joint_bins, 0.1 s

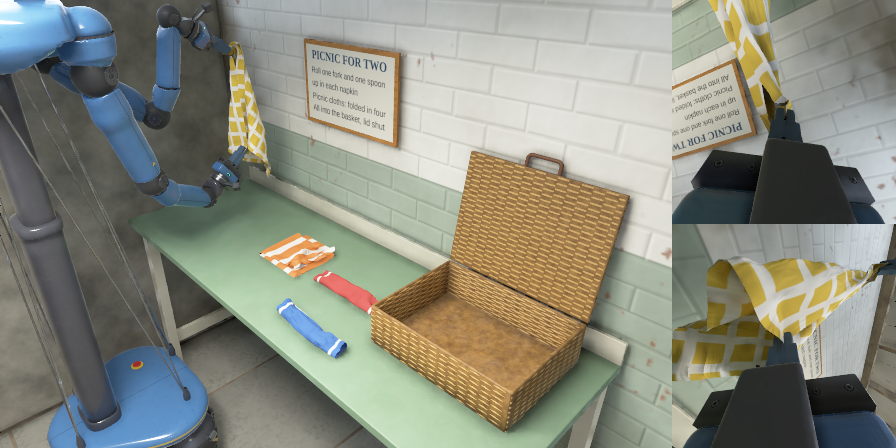R joints -29 14 48 -157 -71 64, 597 -28 1117, 79 1 62, -62 -1 79, 2. L joints -32 48 121 -29 -113 155, 602 11 1474, 85 1 -53, 27 85 44, 3. Torso joints 837. Base. Camera -360 -1646 1772, 58 67 -47, 74 -67 -3

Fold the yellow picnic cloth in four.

128 128 128 128 128 128 9 128 128 128 128 128 128 10 128 128 128 128
